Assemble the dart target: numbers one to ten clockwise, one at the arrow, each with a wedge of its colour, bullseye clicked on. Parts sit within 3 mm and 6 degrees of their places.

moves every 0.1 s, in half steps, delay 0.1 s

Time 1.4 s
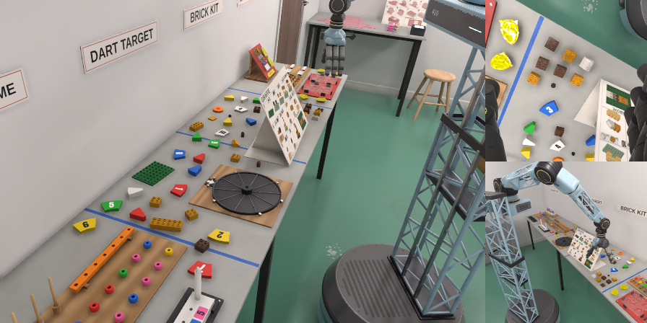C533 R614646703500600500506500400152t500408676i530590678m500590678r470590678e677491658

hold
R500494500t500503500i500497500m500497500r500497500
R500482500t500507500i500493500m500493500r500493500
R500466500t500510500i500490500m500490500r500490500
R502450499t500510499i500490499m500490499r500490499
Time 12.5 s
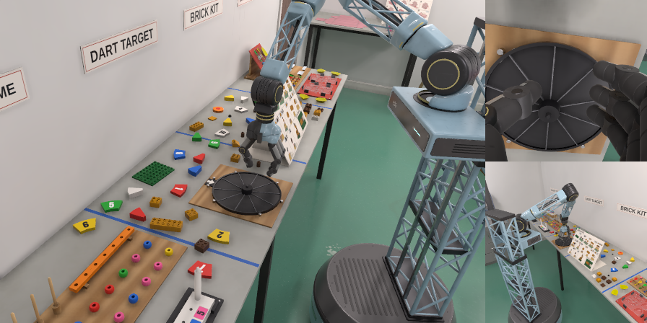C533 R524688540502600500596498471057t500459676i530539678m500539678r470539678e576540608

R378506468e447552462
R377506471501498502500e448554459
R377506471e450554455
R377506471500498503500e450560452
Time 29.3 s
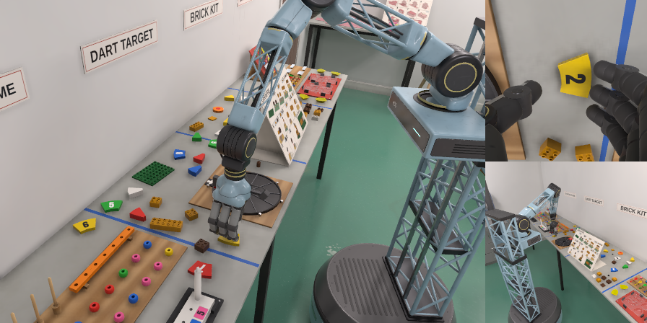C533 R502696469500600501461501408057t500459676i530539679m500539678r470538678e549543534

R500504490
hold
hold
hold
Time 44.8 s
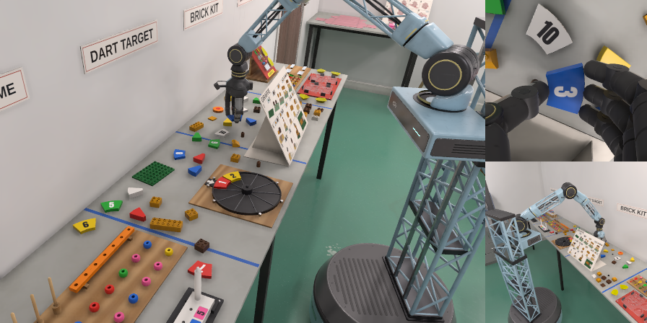C533 R503688641499600503482497598040t500468676i530528678m500531678r470528677e576536606

R476500369500482500500e473476436
R482498367500486500500e473476433
R490498368500490500500e475474429
R495498368e476474426
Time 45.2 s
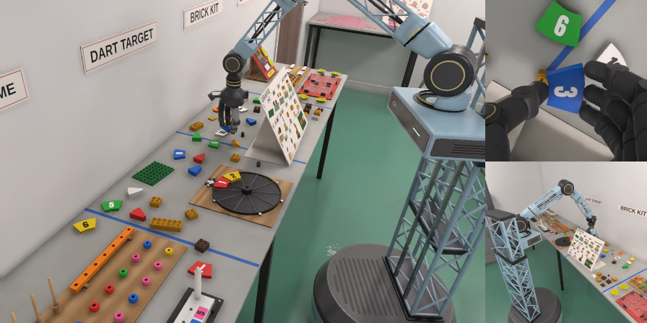C533 R499688614498600503471496596040t500468676i530528678m500531678r470528677e571531593

R499500367e478476422
R506500366e480476418
R516500369500504500500e485474415
R527498371500512500500e488472409
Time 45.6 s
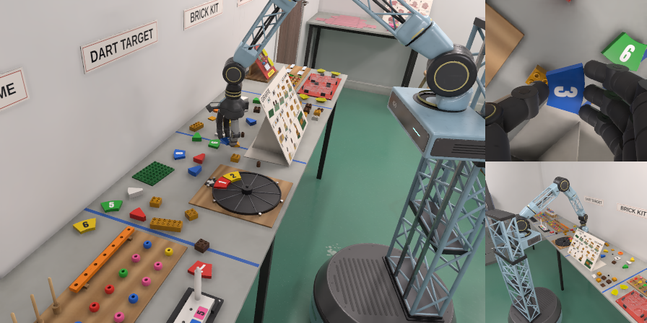C533 R499688587498600503470496595040t500468676i530528678m500531678r470528677e566525577

R538500373502522499500e492470404
R553500379500532497500e496470399
R565504386499540498500e500472398
R562514405500540500500e498484410
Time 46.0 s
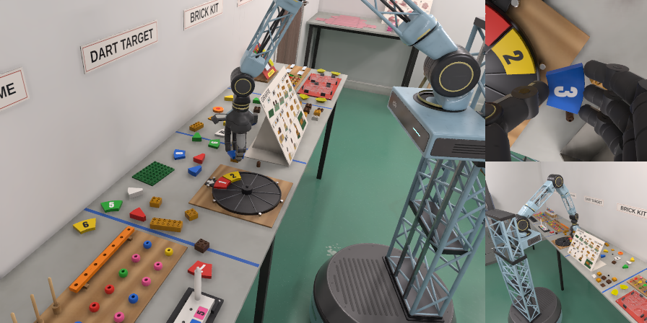C533 R507689562499600504487496599040t500468676i530528678m500531678r470528677e564519557

R550534429502530499500e488506429
R530542456502518499500e482520456
R513536481499508498500
R505522496
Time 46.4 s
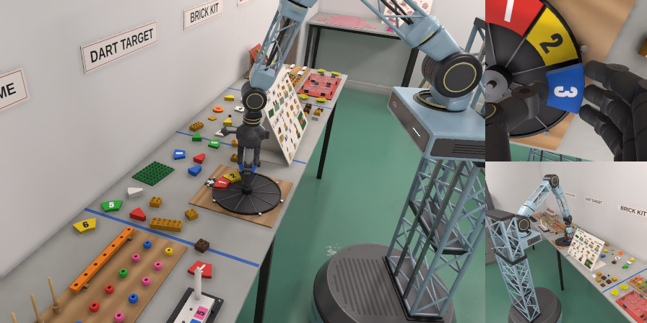C533 R516695549500600505506495600040t500468676i530528678m500531678r470528677e562519542

hold
R500502500500500500500
hold
hold
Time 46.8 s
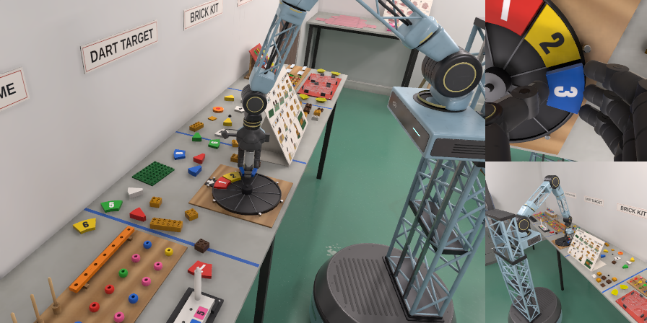C533 R516697549500600504506496600040t500468676i530528678m500531678r470528677e561521542

hold
R500504500501500502500
R500506500502500503500
R500510500m500496500r500498500
R500510500
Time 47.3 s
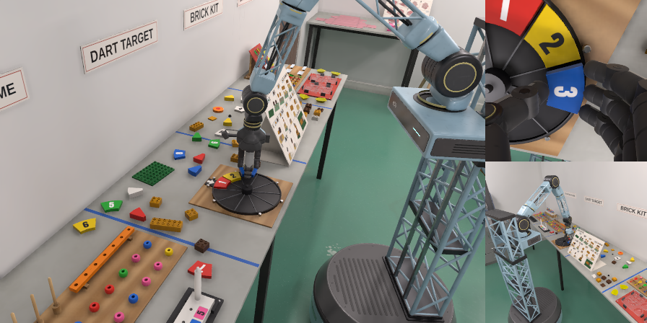C533 R516697549499600505506495600040t500468676i530528678m500531678r470528677e561522541

R500512500
R500510500
R500510500
hold
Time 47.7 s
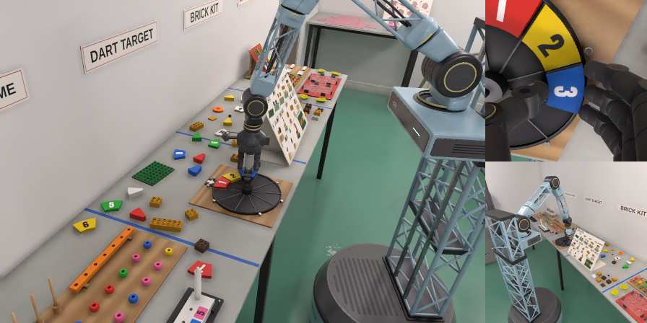C533 R516700549499600505506495600040t500468676i530528678m500531678r470528678e560523540

hold
hold
R500498500
R500494500i500499500m500495499r500498499
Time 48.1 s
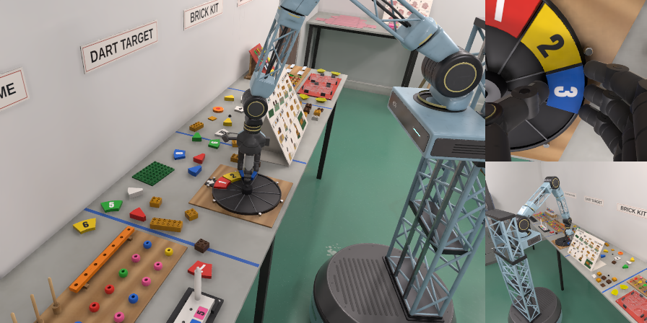C533 R516700549498600505506495600040t500468676i530528678m500531678r470528678e559524540

R502492499
R502494499503500500500
R502500499504500499500
R502504499
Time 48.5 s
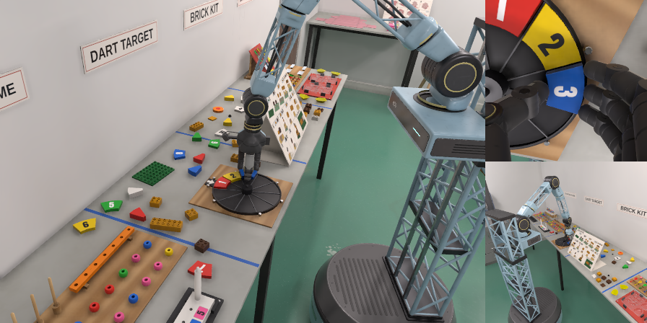C533 R516699549498600506506494600040t500468676i530528678m500531678r470528677e560523539

R500506500
R501504502
R500502500
hold
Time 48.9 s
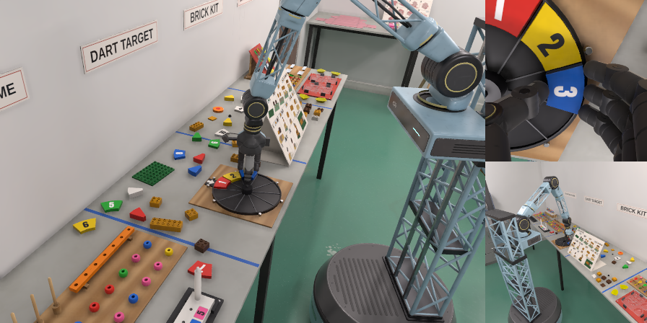C533 R516700549499600507506493600040t500468676i530528678m500531678r470528677e559524537

hold
hold
Rt500502500m500498500r500499500
Rt500499500i500501500m500501500r500501500
hold
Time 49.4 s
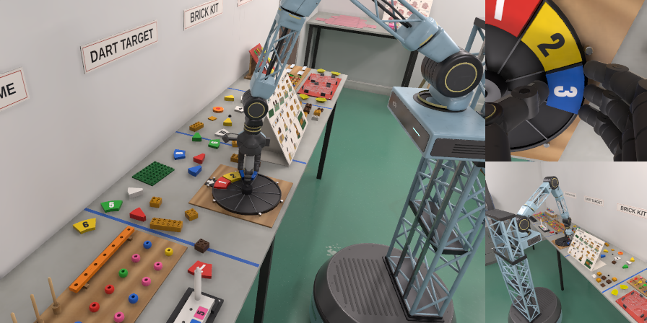C533 R516700549499600507506493600041t500467676i530528678m500531679r470528677e559524537

Rt500499500i500502500m500501500r500501500
Rt500499500m500501500r500501500
Rt500497500i500503500m500502500r500503500
Rt500496500i500504500m500504500r500504500
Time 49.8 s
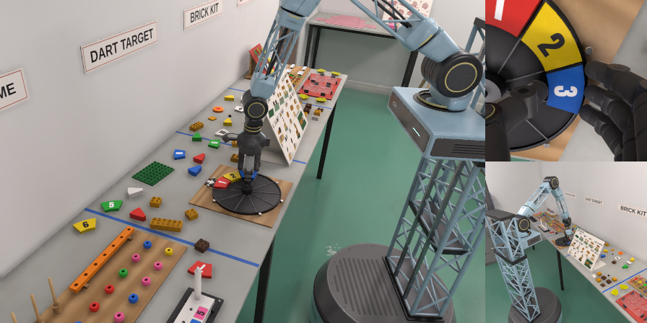C533 R516700549499600507506493600043t500466676i530530678m500533679r470529677e559524537

Rt500497500i500504500m500503500r500505500
Ri500503500m500501500
hold
R500490500t500497500i500504500m500503500r500504501
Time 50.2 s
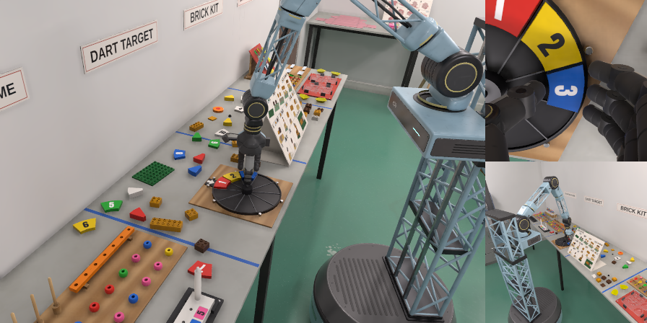C533 R516700549499600507506493600049t500463676i530534678m500535679r470534678e559524537

R500478500t500496500i500505500r500505501
R494460505500502500500r500504500
R483448510500504500500
R451452528497512500500
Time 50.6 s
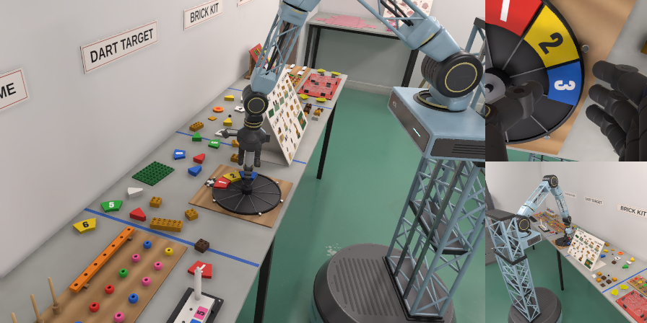C533 R516695549499600507507493599055t500460676i530538678m500538679r470538678e561521537

R423466547497522500500
R406484569496528498500
R409496582497528500500e478540561
R433500601497524500500e482538573
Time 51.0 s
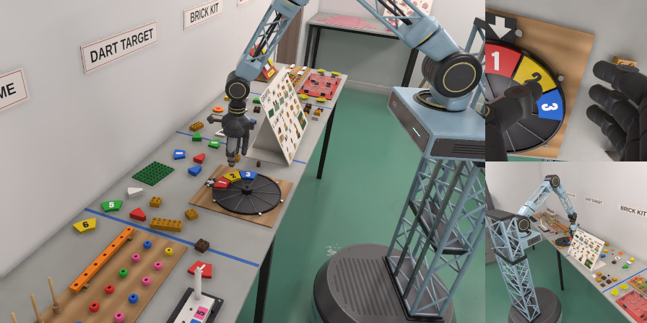C533 R500689559501600505522495597056t500459676i530539678m500538679r470539678e562520544

R457500618498520501500
R483500626497514502500
R501502626498510501500
R512500628498508501500
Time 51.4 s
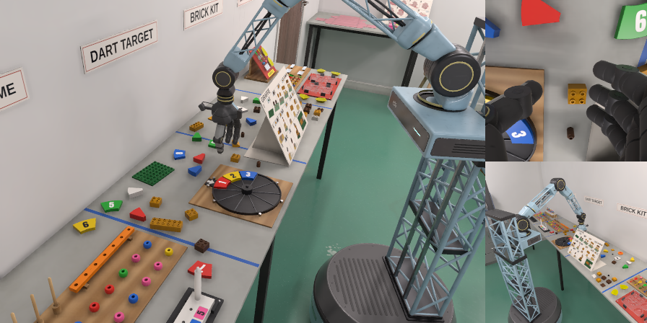C533 R493689583501600503534496594056t500459676i530539678m500538679r470539678e559527559

R516500627498508501500
R519500627500508503500e520512582
R519500627501508502500e522516581
R519498627500506500500e523518575
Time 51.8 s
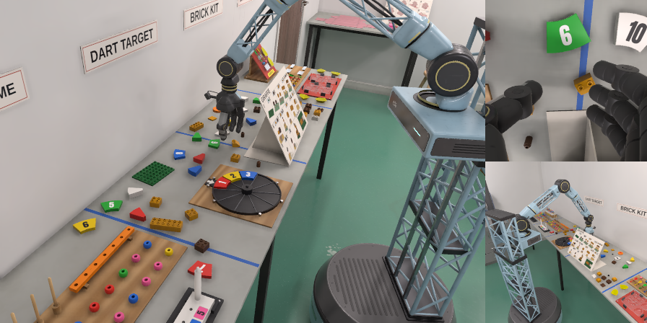C533 R497689609501600503539497592056t500459676i530539678m500538679r470539678e562530575

R521498626500506500500e522522573
R519500627500506500500
R519502627500508500500
R519500627498508501500
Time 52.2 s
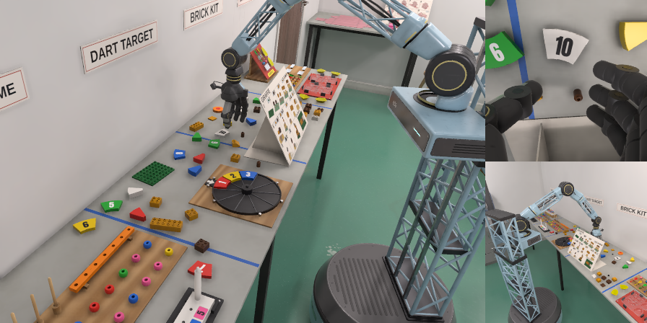C533 R501689634501600502543497590056t500459676i530539678m500538679r470539678e567534590

R519500627500508503500
R519500627501506502500
R519500625500506500500
R518500626500506500500e527550567
